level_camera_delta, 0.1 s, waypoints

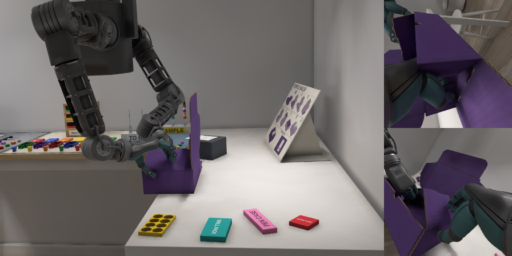R -110 331 1279, 47 79 39, 68 -61 41, 56, tips 15 12 124, 20 84 125, 4 82 126, -12 83 122. L -38 401 1488, 78 63 0, 4 -4 100, 0, tips 16 -35 122, 21 -48 125, 5 -45 123, -11 -43 119. Base. Camera 422, -1 17 99, 100 5 0

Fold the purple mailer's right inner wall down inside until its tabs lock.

R497504504495490500493t500503500i501495500m500496500r500496500 L498511503501500498500t503473488i498519490m500505497r500499500 B499500500
